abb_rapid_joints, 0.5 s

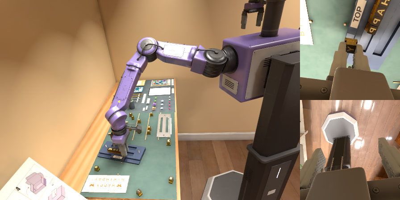R joints 152 50 65 110 -1 -127 101, 375 -196 498, 0 0 -100, 0 -100 0, 94. L joints 115 49 -67 94 87 -57 -55, 77 692 84, 0 0 -100, 89 -46 0, 15. Torso joints 829. Base. Camera -594 673 729, 85 -17 -50, -26 -96 -11
T_ROB_R: MoveAbsJ [152.3,50.3,65.1,110.5,-1.5,-126.6,100.7], vmax, fine, tool0;
T_ROB_R: g_MoveTo 94.0;
T_ROB_L: MoveAbsJ [115.1,48.8,-67.3,93.8,86.6,-56.7,-54.5], vmax, fine, tool0;
T_ROB_L: g_MoveTo 15.0;
Set_torso [828.9];
Set_base [0.0,0.0,0.0];

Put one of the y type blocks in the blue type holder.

T_ROB_R: MoveAbsJ [152.2,50.3,65.1,110.4,-1.5,-126.6,100.6], vmax, fine, tool0;
T_ROB_L: MoveAbsJ [114.3,45.1,-64.1,95.4,86.3,-54.9,-58.0], vmax, fine, tool0;
T_ROB_L: g_MoveTo 0.0;
